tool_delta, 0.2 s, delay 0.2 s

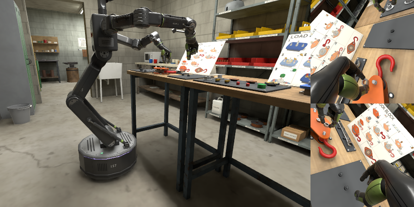R 231 3 1203, 0 100 0, 41 0 91, 14, tips 15 26 124, 15 68 125, 6 44 74, -10 40 66, -21 39 60. L 91 35 1440, 0 100 2, -99 -1 15, 6, tips 15 -32 124, 16 -61 125, 7 -45 63, -10 -43 56, -22 -42 51. Base. Camera 996, 0 26 96, 100 -1 0

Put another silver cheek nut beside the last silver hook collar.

R501501500500500500501t500500500i500500500m500500500r500500499l500499499 L508496519501500500494t502485496i502514495m500500500r500500500l501501501 B500500500
